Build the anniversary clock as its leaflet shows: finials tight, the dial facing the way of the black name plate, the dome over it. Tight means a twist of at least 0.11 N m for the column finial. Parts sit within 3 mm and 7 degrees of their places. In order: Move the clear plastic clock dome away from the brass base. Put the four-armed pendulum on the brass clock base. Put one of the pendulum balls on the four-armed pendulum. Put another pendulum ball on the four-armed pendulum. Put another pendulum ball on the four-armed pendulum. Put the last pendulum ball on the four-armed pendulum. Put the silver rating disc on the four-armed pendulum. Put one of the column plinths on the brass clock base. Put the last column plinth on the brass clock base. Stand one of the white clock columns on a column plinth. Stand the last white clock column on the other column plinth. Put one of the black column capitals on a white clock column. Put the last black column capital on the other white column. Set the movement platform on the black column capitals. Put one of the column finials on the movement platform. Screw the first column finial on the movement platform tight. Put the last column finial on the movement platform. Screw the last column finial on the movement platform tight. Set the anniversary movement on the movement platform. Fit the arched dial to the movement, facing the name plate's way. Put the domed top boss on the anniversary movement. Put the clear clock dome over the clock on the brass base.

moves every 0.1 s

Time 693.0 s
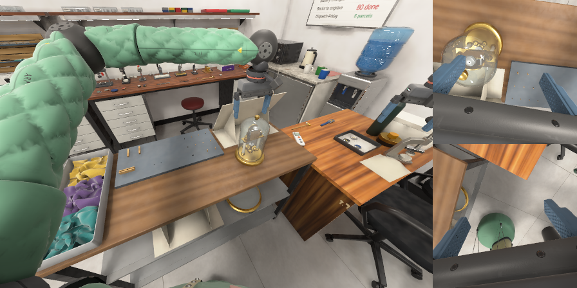C541 R662572354500600501588500453110e692549235 L531571373500600500404500472110e405515361 E504541

done
